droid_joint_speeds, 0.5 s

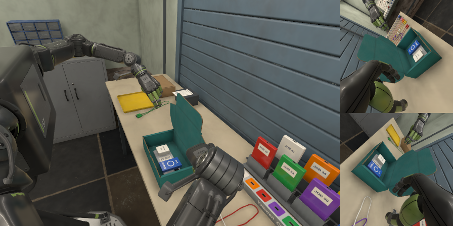R joints 28 53 -16 108 89 -74 -60, 468 -246 169, 35 7 -93, 11 99 11, 47, tips 15 16 124, 24 78 126, 6 77 125, -10 40 66, -21 39 59. L joints 87 63 -95 107 111 -40 -62, 486 182 170, 36 -9 -93, -4 99 -11, 47, tips 15 -15 125, 24 -78 126, 6 -77 126, -10 -40 66, -21 -39 60. Torso joints 457. Base. Camera 235 -510 592, 36 76 -55, 91 -42 2

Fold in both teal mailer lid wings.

[0.44, -0.33, -0.14, -0.81, 0.50, -0.67, -1.69, 0.51, 0.000, 0.000, 0.000, 0.000, 0.000, 0.000, 0.000, 0.000, 0.000, 0.000, 0.000, 0.000, 0.000, 0.000, 0.000, -0.37, -0.39, 0.51, -0.83, 0.72, -0.93, -1.96, 0.51, 0.000, 0.000, 0.000, 0.000, 0.000, 0.000, 0.000, 0.000, 0.000, 0.000, 0.000, 0.000, 0.000, 0.000, 0.000, 0.000, 0.000, 0.000, 0.000]
